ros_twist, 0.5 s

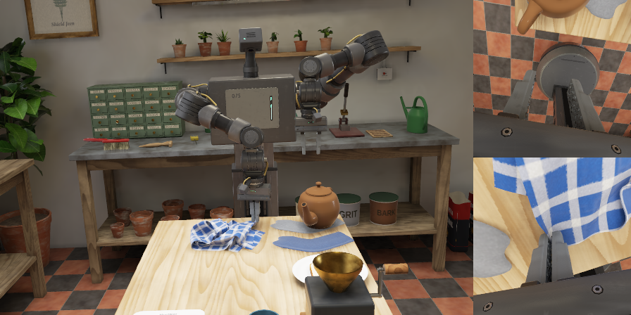R 528 -7 885, -1 0 -100, -19 -98 0, 3. L 427 200 1093, 0 0 -100, -9 -100 0, 39. Camera 2132 -11 1501, -97 -3 -24, -2 100 -5

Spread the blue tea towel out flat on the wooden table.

right_twist: {linear: {x: -0.002, y: 0.000, z: -0.003}, angular: {x: 0.02, y: -0.01, z: 0.00}}
right_gripper: {position: 0.030}
left_twist: {linear: {x: 0.000, y: 0.000, z: 0.000}, angular: {x: 0.00, y: 0.00, z: 0.00}}
left_gripper: {position: 0.039}
